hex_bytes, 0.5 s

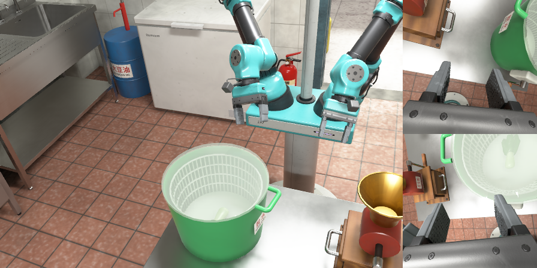R 79 709 957, 1 76 -64, -87 33 37, 70. L 311 756 901, -33 78 -52, -93 -18 32, 56. Camera 1060, -7 62 79, 99 11 0

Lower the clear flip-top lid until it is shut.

done
